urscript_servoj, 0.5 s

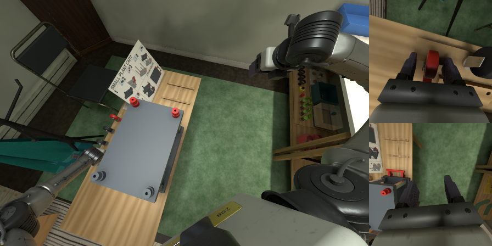R joints 44 86 -25 138 -103 100 76, 369 -416 528, 36 -21 -91, -49 -87 0, 58. L joints 63 40 -117 70 51 -50 -69, 533 394 56, 21 33 -92, 77 -63 -5, 58. Torso joints 509. Base. Head -29 69. Camera 209 -27 872, 32 -17 -93, -48 -88 0
servoj([0.7645, 1.4985, -0.4416, 2.4063, -1.7971, 1.7407, 1.3260]) # right
rq_move(98) # right
servoj([1.1073, 0.6898, -2.0356, 1.2235, 0.8830, -0.8728, -1.2018]) # left
rq_move(98) # left
set_torso([0.509])
set_base([0.000, 0.000, 0.0000])
set_head([-0.4979, 1.2005])

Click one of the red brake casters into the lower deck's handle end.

servoj([1.0990, 0.6822, -2.0338, 1.2040, 0.8870, -0.8623, -1.2089]) # left
rq_move(214) # left
